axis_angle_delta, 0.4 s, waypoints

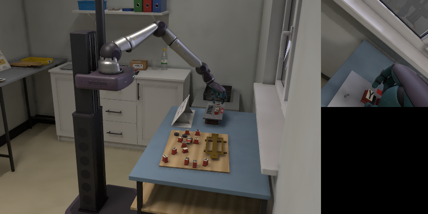R 638 312 89, -1 0 -100, 100 -1 -1, 20, tips 15 22 124, 16 71 125, 7 44 66, -10 40 60, -22 40 54. Base. Camera 750 -1660 750, -22 91 -34, 97 24 1

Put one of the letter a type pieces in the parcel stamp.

position: 0.0 -8.8 2.6; rotation: 0.00 -0.04 1.00 10.2; gripper: 2.0; thumb: 0.0 -0.1 0.0; index: -0.1 0.1 0.0; middle: -0.1 0.0 0.7; ring: 0.0 0.0 0.4; little: 0.0 -0.1 0.5
base: 0.0 0.0 0.0
